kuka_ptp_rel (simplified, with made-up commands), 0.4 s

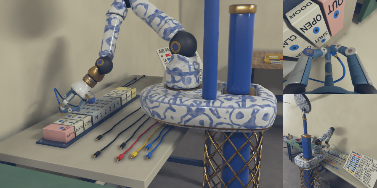R joints 25 49 42 133 11 -35 -46, 534 159 105, 63 34 -70, 61 33 72, 3, tips 0 -6 142, 10 3 144, -12 1 144. Torso joints 595. Base. Camera -143 1302 530, 27 -92 -27, -96 -27 -3

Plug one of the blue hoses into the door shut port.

PTP_REL {A1 -0.28, A2 1.45, A3 -0.43, A4 -0.26, A5 -1.11, A6 -1.83, A7 -0.20}
GRIP(7.4)
